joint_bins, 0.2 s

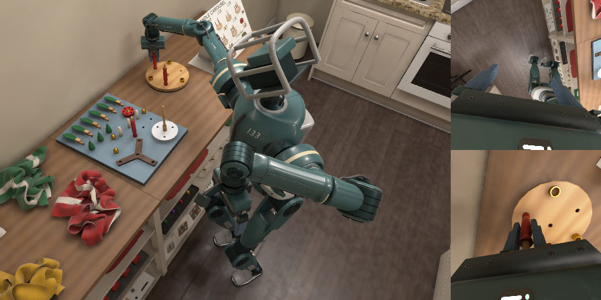R joints 65 98 -87 46 -72 78 54, 191 -785 88, 1 1 -100, -95 30 0, 22. L joints -5 133 38 99 -41 105 -147, 333 303 449, 0 0 -100, 0 -100 0, 110. Torso joints 430. Base. Camera 581 668 1232, -32 -54 -78, -90 43 8

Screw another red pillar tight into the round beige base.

130 128 126 129 126 128 201 0 128 128 128 128 128 128 128 255 128 128 128 128
